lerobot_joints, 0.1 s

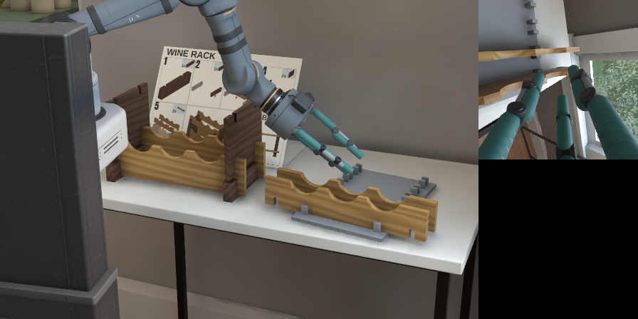R joints -23 85 61 100 54 -45 57, 363 -507 149, -5 -80 -59, 46 -55 70, 40. Torso joints 851. Base. Camera -1254 -669 786, 90 23 -36, 24 -97 -1
{"j1.pos": -23.1, "j2.pos": 85.4, "j3.pos": 61.4, "j4.pos": 100.5, "j5.pos": 53.8, "j6.pos": -45.3, "j7.pos": 57.4, "grip.pos": 31, "t1.pos": 851.3, "forward.pos": 0.0, "left.pos": 0.0, "turn_left.pos": 0.0}

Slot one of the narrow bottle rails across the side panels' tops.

{"j1.pos": -14.0, "j2.pos": 74.7, "j3.pos": 65.3, "j4.pos": 93.2, "j5.pos": 69.7, "j6.pos": -45.5, "j7.pos": 49.0, "grip.pos": 31, "t1.pos": 851.3, "forward.pos": 0.1, "left.pos": 0.2, "turn_left.pos": 0.0}
